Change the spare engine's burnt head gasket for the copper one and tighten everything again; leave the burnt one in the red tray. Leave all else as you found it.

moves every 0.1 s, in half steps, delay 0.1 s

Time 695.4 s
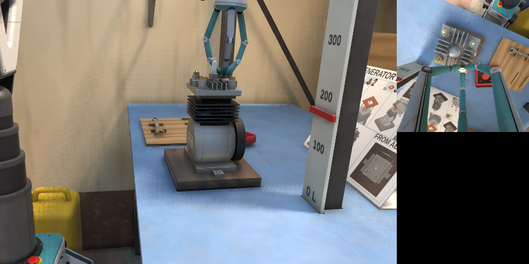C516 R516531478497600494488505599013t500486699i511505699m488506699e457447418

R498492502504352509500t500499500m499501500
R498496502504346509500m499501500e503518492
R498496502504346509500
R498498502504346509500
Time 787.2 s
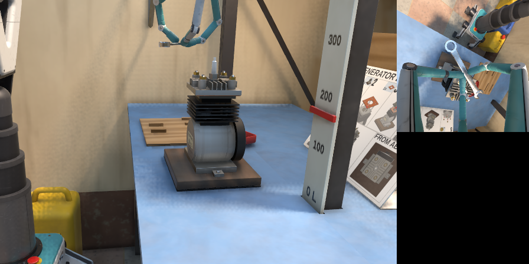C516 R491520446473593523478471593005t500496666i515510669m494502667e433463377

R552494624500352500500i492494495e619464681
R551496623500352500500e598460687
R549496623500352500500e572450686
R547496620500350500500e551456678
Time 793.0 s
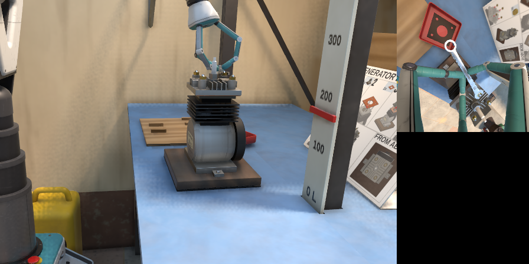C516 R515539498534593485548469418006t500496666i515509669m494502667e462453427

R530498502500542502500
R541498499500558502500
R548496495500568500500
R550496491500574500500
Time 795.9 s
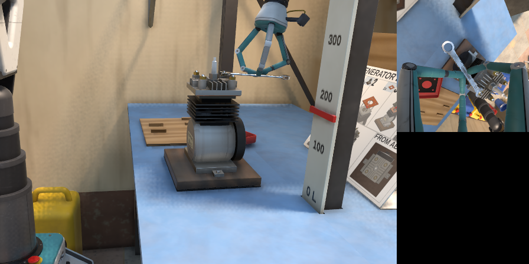C516 R536539477480593470412470463006t500496666i516508669m494502667e469472459

R497498508498482500500
R499498508
R501496506
R503496507
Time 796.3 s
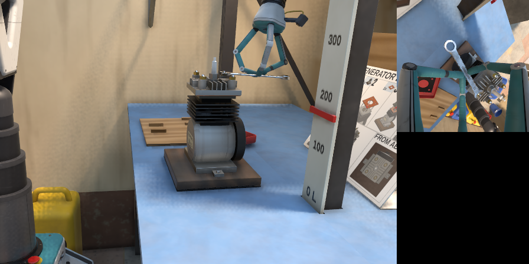C516 R536539477483593468416469456006t500497666i515509669m494502667e469471459

R505496505
R507498505
R507496505
R507496505
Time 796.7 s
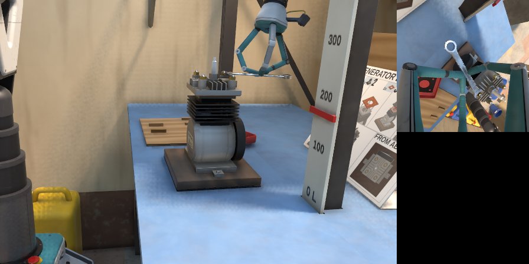C516 R538539478483593468416469456005t500497666i515510669m494503667e468472463

R503498505
R500498502e494534544
R498496502e495538526
R500492502e497536516
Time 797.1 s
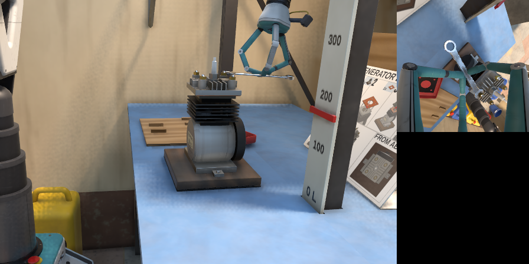C516 R539539478482593468416469456005t500497666i515509669m494502667e467475470

R499490506501500496500e501524506
Re500514500
R492494501500500498500
hold
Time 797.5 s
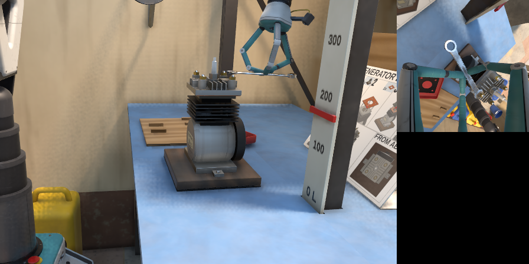C516 R541538479484593468416470455005t500497666i515509669m494502667e467479473

hold
hold
hold
R490496498
hold
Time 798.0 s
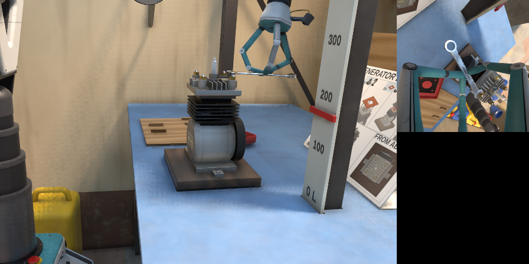C516 R541538479484593468416470455005t500497666i515509669m494502667e467479473

R490496498500500500500
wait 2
R491494506500492500500e501492494
R491492515498484500500e501470494
R487490528498470500500
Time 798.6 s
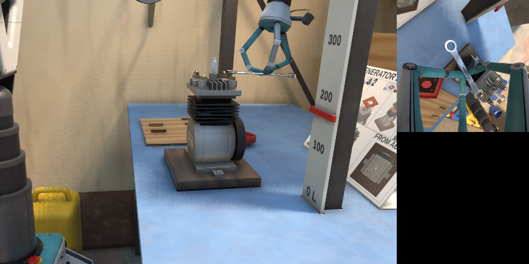C516 R541538479484593468417470454005t500497666i515509669m494502667e467478472

R483490539498460500500
R477490547500448500500e495428462
R472492552500440500500e497442463
R467494555502436500500e499452451
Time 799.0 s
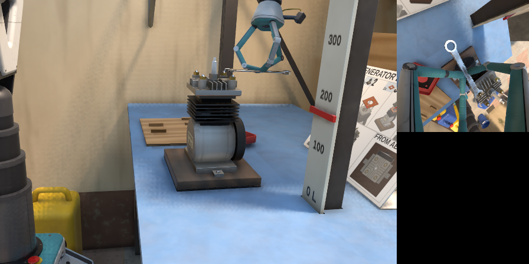C516 R539537485492593464429469436005t500497666i515509669m494502667e467466468

R464496554502436498500e497460451
R463496548502440498500e497464459
R464498540500446498500
R468498531500456500500
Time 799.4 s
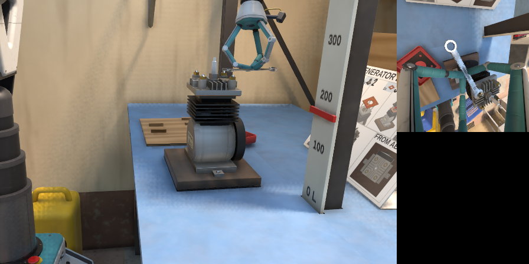C516 R535537493505593464456469416005t500497666i515509669m494502667e466458460

R473502524500466500500
R483502513502480502500
R490500508
hold
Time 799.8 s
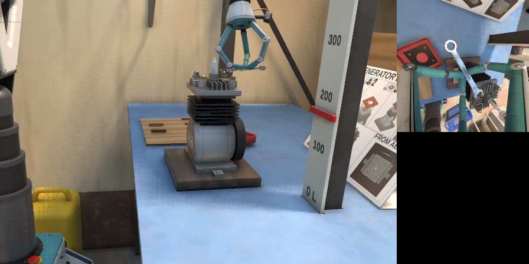C516 R532538496512593465472470409005t500497666i515509669m494502667e465454456

R495496503500498500500
hold
hold
hold
hold
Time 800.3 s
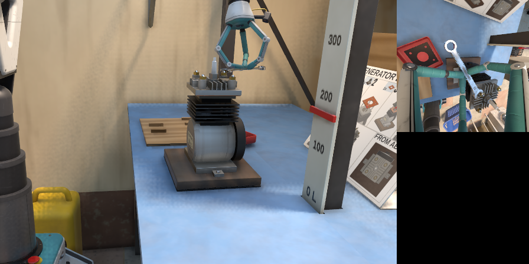C516 R532538497512593466473470409005t500497666i515509669m494502667e465453455

hold
hold
R498498502
R502500502
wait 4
R498498502
R500500498498500500500
R501500496496500497500
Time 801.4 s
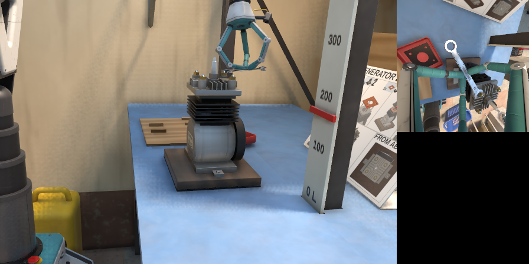C516 R532538497512593466473470409005t500497666i515509669m494502667e465454456

R499500494
R495500495
R492498497
R492498499
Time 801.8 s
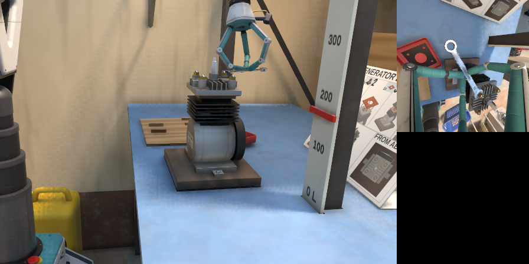C516 R533538496513593464473469409005t500497666i515509669m494502667e465454455

R492496501
R491496502500498500500
R487496506500492500500
R484498509500486500500
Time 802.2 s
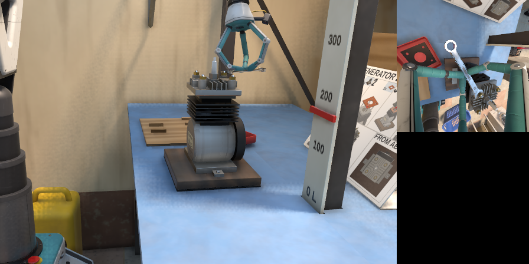C516 R532538495513593464473469409005t500497666i515509669m494502667e465453455

R484498509500482500500
R482498509500482502500
R482498509500480502500
R482498509500480500500
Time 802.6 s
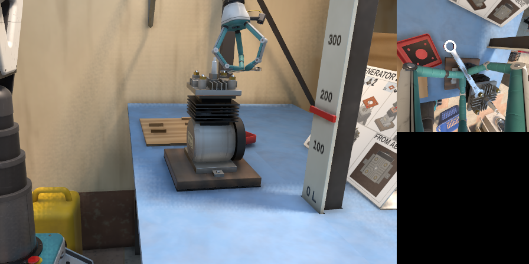C516 R530539496516593466481469407005t500497666i515509669m494502667e464452453

R482496507500480500500
R483496505500482500500
R486496501500486500500
R488498500500488500500
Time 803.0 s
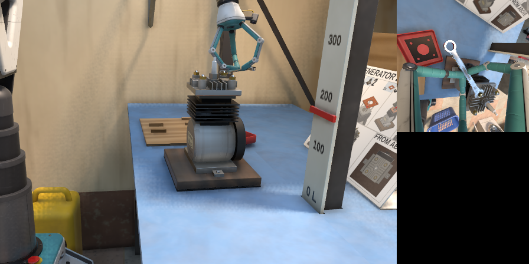C516 R527539498519593468493469405005t500497666i515509669m494502667e464450449

R490498498500492500500
R492498497
R495498493500498500500
R498498491
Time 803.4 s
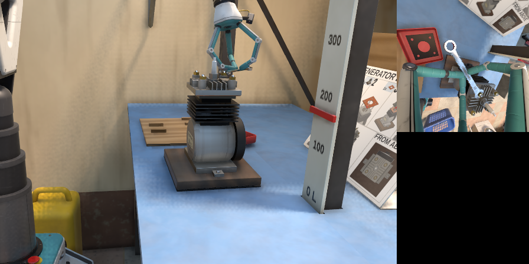C516 R527539497521593469497469405005t500497666i515509669m494502667e463449448

R498498491
R497498493
hold
hold
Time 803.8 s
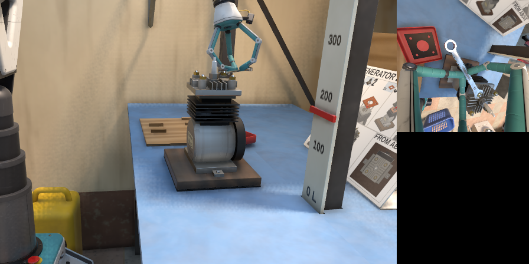C516 R526539496521593469497469405005t500496666i515509669m494502667e463449446

hold
hold
hold
hold
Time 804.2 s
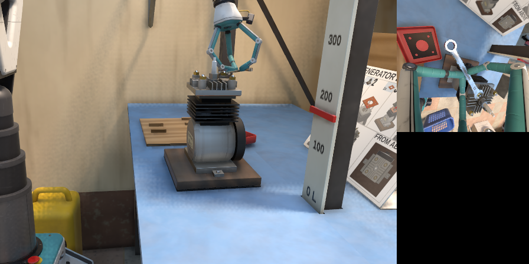C516 R526539495521593469497469405005t500496666i515509669m494502667e463449446

R500498500500504500500
R502498498500508500500
R504498499500510500500
R504498499500510500500
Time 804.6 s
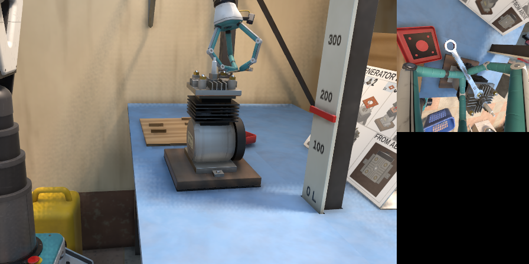C516 R527539495520593469496469405005t500496666i515509669m494502667e463449446

R507498497500510500500
R507498497500510500500
R509498496500510500500
R509498494500510500500
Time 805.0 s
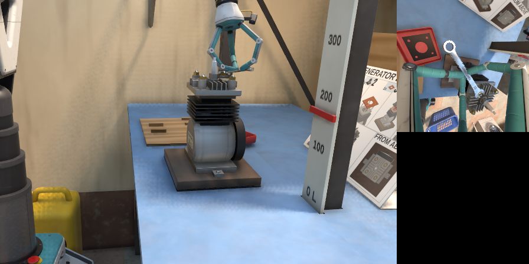C516 R527539495518593467490469405005t500496666i515509669m494502667e464450448

R511498494500512500500
R512498492500512500500
R514498492502512500500
R514498492502510502500
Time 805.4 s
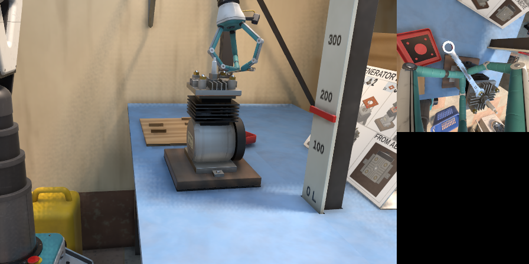C516 R527539495517593466485469406006t500496666i515509669m494502667e464451449

R514498492502512502500
R514498492500512500500
R512498492500512500500
R512498492500512500500
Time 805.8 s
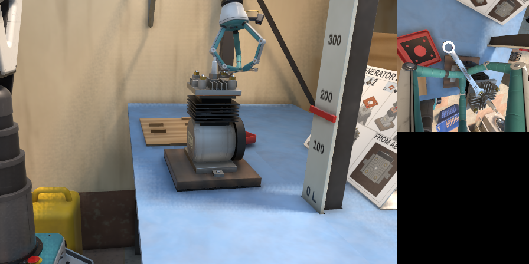C516 R528539494514593466480469407006t500496666i515509669m494502667e464452450

R512498490500512500500
R514500490500512500500
R514498490500512500500
R514498490502512502500
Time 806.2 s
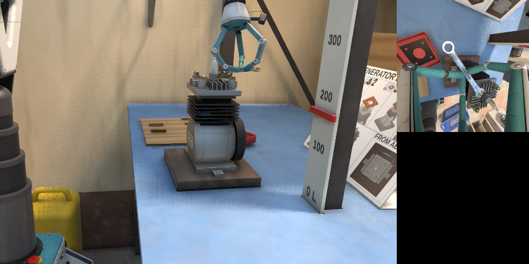C516 R529539493512593465475469408006t500496666i515509669m494502667e465453451

R512498490502512502500
R512498490502512500500
R512498490500510500500
R512498488500512500500
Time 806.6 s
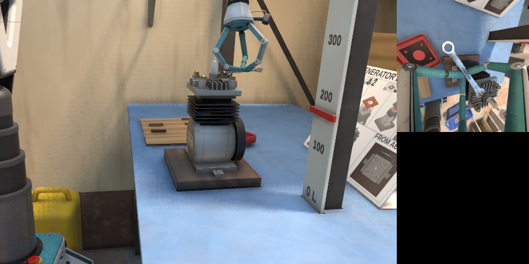C516 R530539493510593465470469410006t500496666i515509669m494502667e465454451

R514498488500512500500
R514498488500512500500
R512498488502512500500
R512498488502512500500
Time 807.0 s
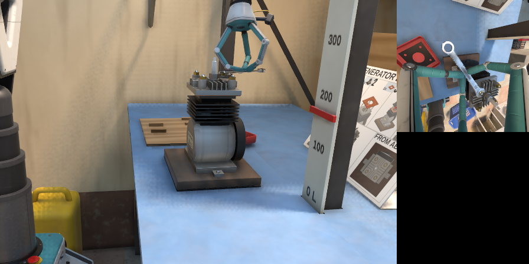C516 R531539492508593465465469412006t500496666i515509669m494502667e465455452

R512500488502512502500
R513500486500512502500
R513498486500512500500
R513498486500512500500
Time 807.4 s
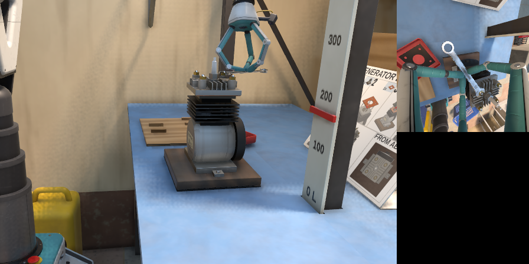C516 R531539491505593465460470413006t500496666i516509668m494502667e466456453

R513498486502512500500
R513498486502512500500
R511498484502512500500
R498498502500498500500
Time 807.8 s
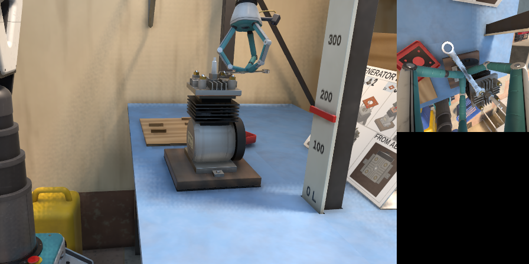C516 R532539491503594465455470416006t500496665i516509668m494502667e466457454

hold
hold
hold
hold
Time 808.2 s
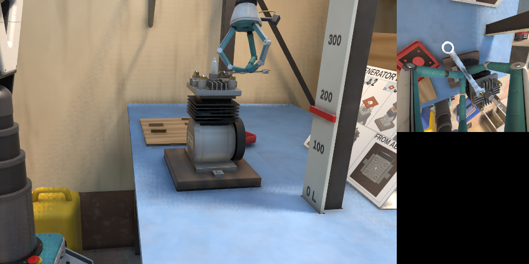C516 R532539491504593465456470415006t500496666i516509669m494502667e466457454

R500498500500500500500
R498498500498498500500
R495498503498494498500
R493496505496490497500
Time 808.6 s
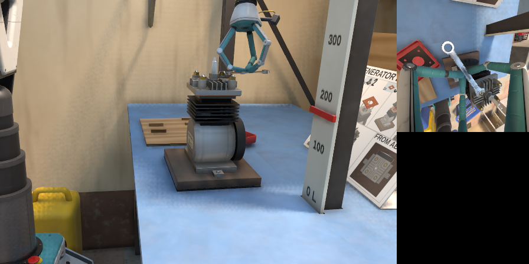C516 R532539491504593464457469415006t500496666i516509669m494502667e466457454

R491496506496488497500
R493496507498490500500
R495498507
R499498508
